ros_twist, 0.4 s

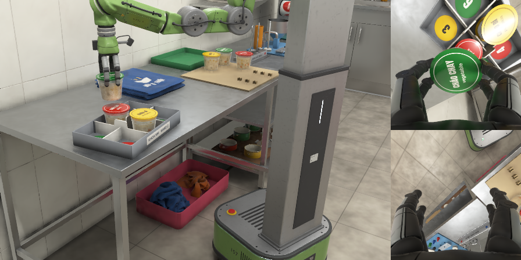R 296 -508 210, 0 0 -100, 40 91 0, 126, tips 18 -74 147, 18 74 147, -18 74 147, -18 -74 147. L 220 677 183, 0 -2 -100, -96 28 -1, 76, tips 19 48 147, 18 -44 147, -18 -43 147, -18 44 146. Base. Camera -1074 1273 610, 73 -55 -40, -59 -81 2

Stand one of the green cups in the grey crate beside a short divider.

right_twist: {linear: {x: 0.000, y: 0.002, z: 0.001}, angular: {x: 0.00, y: 0.00, z: 0.00}}
right_gripper: {position: 0.126}
right_thumb: {thumb_x: 0.000, thumb_y: 0.000, thumb_z: 0.000}
right_index: {index_x: 0.000, index_y: 0.000, index_z: 0.000}
right_middle: {middle_x: 0.000, middle_y: 0.000, middle_z: 0.000}
right_ring: {ring_x: 0.000, ring_y: 0.000, ring_z: 0.000}
left_twist: {linear: {x: -0.175, y: 0.192, z: -0.013}, angular: {x: 0.00, y: 0.01, z: 0.03}}
left_gripper: {position: 0.061}
left_thumb: {thumb_x: 0.000, thumb_y: 0.000, thumb_z: 0.000}
left_index: {index_x: 0.000, index_y: 0.000, index_z: 0.000}
left_middle: {middle_x: 0.000, middle_y: 0.000, middle_z: 0.000}
left_ring: {ring_x: 0.000, ring_y: 0.000, ring_z: 0.000}
cmd_vel: {linear: {x: 0.000, y: 0.000}, angular: {z: 0.000}}
